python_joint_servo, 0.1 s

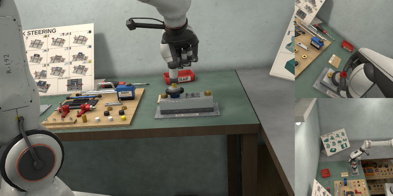R joints 34 -4 115 23 54 -80, 537 -184 105, 2 0 -100, 98 19 2, 9, tips 25 45 154, 26 87 156, 9 63 89, -14 60 80, -31 59 72. Torso joints 409. Base. Camera -377 -433 400, 88 33 -34, 31 -94 -11
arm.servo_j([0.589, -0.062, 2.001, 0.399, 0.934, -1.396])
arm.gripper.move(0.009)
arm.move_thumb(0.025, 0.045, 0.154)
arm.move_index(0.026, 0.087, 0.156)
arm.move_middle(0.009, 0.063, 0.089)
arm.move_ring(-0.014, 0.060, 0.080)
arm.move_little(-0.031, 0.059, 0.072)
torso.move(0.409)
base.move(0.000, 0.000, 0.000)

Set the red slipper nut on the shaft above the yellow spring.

arm.servo_j([0.588, -0.057, 2.006, 0.407, 0.925, -1.400])
arm.gripper.move(0.000)
arm.move_thumb(0.025, 0.051, 0.152)
arm.move_index(0.027, 0.080, 0.153)
arm.move_middle(0.009, 0.064, 0.089)
arm.move_ring(-0.015, 0.061, 0.079)
